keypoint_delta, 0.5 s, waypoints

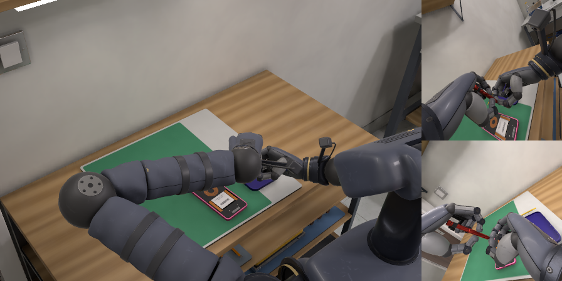R 111 869 875, -90 22 -37, -38 0 92, 0, tips 17 38 106, 19 50 108, 7 44 68, -10 41 60, -21 41 55. L 120 835 868, 7 95 32, -11 33 -94, 0, tips 18 -36 106, 18 -58 107, 6 -44 70, -10 -41 62, -21 -40 56. Base. Camera 1796, 2 66 75, 100 -2 0

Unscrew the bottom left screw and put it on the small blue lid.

R500500500t502505498i501497499m500500500r500500500l500500500 L504504501495500504494503496t500499500i500500500m500500500r500500500l500500500
